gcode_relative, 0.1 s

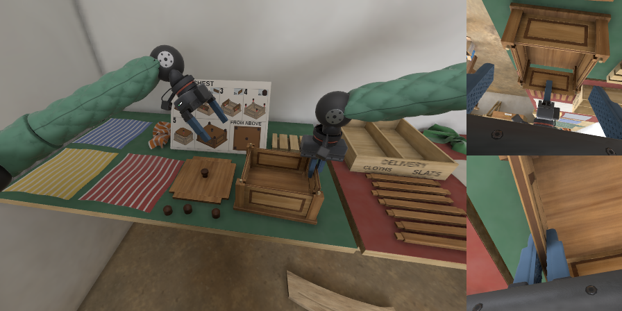R 560 -314 97, 0 0 -100, 34 94 0, 7. L 659 -25 224, -31 -55 -78, 88 -48 0, 110. Camera 148 -13 503, 79 -10 -60, -13 -99 0

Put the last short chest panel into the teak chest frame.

T1 G91 G1 X0.0 Y-0.1 Z-5.2 A0.0 B0.0 C0.0 S0.3
